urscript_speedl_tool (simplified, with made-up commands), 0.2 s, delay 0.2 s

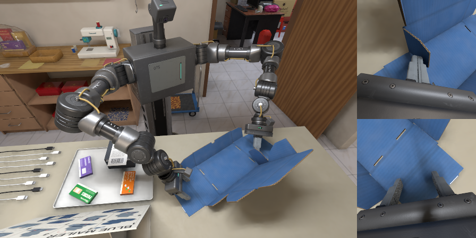R 29 686 329, 52 85 -2, -3 0 -100, 66. L 352 653 486, -13 69 -71, -98 0 18, 0. Base. Camera 1544, -1 68 73, 100 1 0

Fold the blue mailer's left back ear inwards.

right: speedl(in_tool([0.000, 0.000, 0.000, 0.00, 0.00, 0.00]), a=5)
right: rq_move(103)
left: speedl(in_tool([0.016, 0.011, 0.029, 0.00, 0.00, 0.00]), a=5)
left: rq_move(244)
set_base([0.000, 0.000, 0.00])
